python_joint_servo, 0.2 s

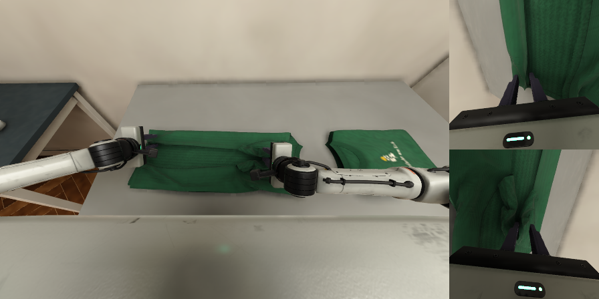R joints 50 48 -92 132 7 -83 0, 430 -161 846, 67 1 -74, 74 1 67, 30. L joints 49 67 -82 120 -164 55 -12, 501 297 836, 67 2 -74, -74 -1 -68, 30. Torso joints 396. Base. Head 0 58. Camera 139 0 1350, 53 0 -85, 0 -100 0
right.servo_j([0.878, 0.844, -1.603, 2.298, 0.119, -1.442, -0.005])
right.gripper.move(0.030)
left.servo_j([0.849, 1.165, -1.440, 2.086, -2.865, 0.968, -0.206])
left.gripper.move(0.030)
torso.move(0.396)
base.move(0.000, 0.000, 0.000)
head.move(0.000, 1.014)

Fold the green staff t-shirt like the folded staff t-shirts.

right.servo_j([0.878, 0.844, -1.603, 2.298, 0.118, -1.442, -0.005])
left.servo_j([0.848, 1.165, -1.440, 2.086, -2.866, 0.967, -0.205])
